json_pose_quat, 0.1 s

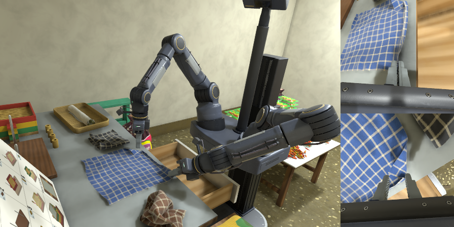R 520 -143 835, 4 5 -100, -57 -82 -7, 32. L 500 86 810, 34 -70 -62, -88 -1 -47, 2. Base. Camera 997 675 1390, -57 -72 -39, -80 59 7
{"right": {"position": [0.520, -0.143, 0.835], "rotation": [0.031, -0.954, 0.297, -0.012], "gripper": 0.032}, "left": {"position": [0.500, 0.086, 0.810], "rotation": [0.101, 0.570, -0.697, 0.422], "gripper": 0.002}, "base": [0.000, 0.000, 0.000]}

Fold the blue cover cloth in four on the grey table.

{"right": {"position": [0.524, -0.136, 0.830], "rotation": [0.028, -0.973, 0.230, -0.008]}, "left": {"rotation": [0.102, 0.570, -0.697, 0.422], "gripper": 0.000}}
